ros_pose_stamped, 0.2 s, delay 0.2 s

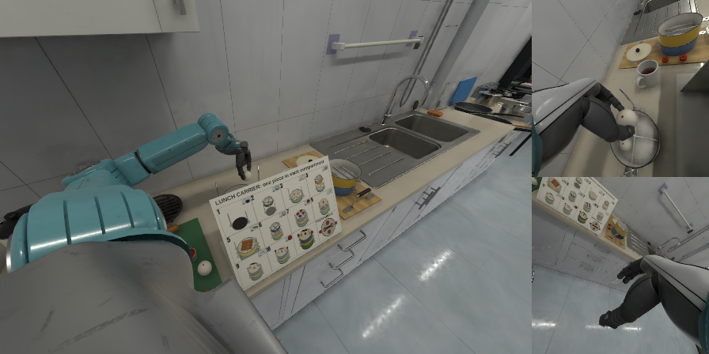R 463 -384 324, 0 0 -100, 57 82 0, 78, tips 15 0 124, 24 93 126, 6 93 126. L 404 517 196, -1 -23 -97, -84 -52 13, 20, tips 15 -21 124, 15 -69 125, 7 -44 68. Base. Head 49 40. Camera 103 64 628, 50 58 -64, 75 -66 0
right_pose: {position: {x: 0.4631, y: -0.3842, z: 0.3238}, orientation: {x: -0.299, y: -0.954, z: 0.001, w: 0.001}}
right_gripper: {position: 0.0780}
right_thumb: {thumb_x: 0.0153, thumb_y: 0.0000, thumb_z: 0.1245}
right_index: {index_x: 0.0238, index_y: 0.0928, index_z: 0.1258}
right_middle: {middle_x: 0.0062, middle_y: 0.0931, middle_z: 0.1255}
left_pose: {position: {x: 0.4038, y: 0.5171, z: 0.1958}, orientation: {x: 0.871, y: -0.476, z: 0.051, w: 0.105}}
left_gripper: {position: 0.0204}
left_thumb: {thumb_x: 0.0151, thumb_y: -0.0211, thumb_z: 0.1241}
left_index: {index_x: 0.0155, index_y: -0.0693, index_z: 0.1254}
left_middle: {middle_x: 0.0067, middle_y: -0.0436, middle_z: 0.0675}
base: {forward: 0.0000, left: 0.0000, turn_left: 0.000}
head: {pan: 0.851, tilt: 0.699}

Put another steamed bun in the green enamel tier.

right_pose: {position: {x: 0.4626, y: -0.3842, z: 0.3236}, orientation: {x: -0.299, y: -0.954, z: 0.001, w: 0.001}}
right_gripper: {position: 0.0782}
right_thumb: {thumb_x: 0.0155, thumb_y: 0.0000, thumb_z: 0.1247}
right_index: {index_x: 0.0238, index_y: 0.0930, index_z: 0.1258}
right_middle: {middle_x: 0.0062, middle_y: 0.0937, middle_z: 0.1256}
left_pose: {position: {x: 0.4177, y: 0.5164, z: 0.1264}, orientation: {x: 0.869, y: -0.481, z: 0.058, w: 0.105}}
left_gripper: {position: 0.0050}
left_thumb: {thumb_x: 0.0156, thumb_y: -0.0252, thumb_z: 0.1235}
left_index: {index_x: 0.0159, index_y: -0.0653, index_z: 0.1247}
left_middle: {middle_x: 0.0066, middle_y: -0.0437, middle_z: 0.0675}
base: {forward: 0.0000, left: -0.0001, turn_left: 0.000}
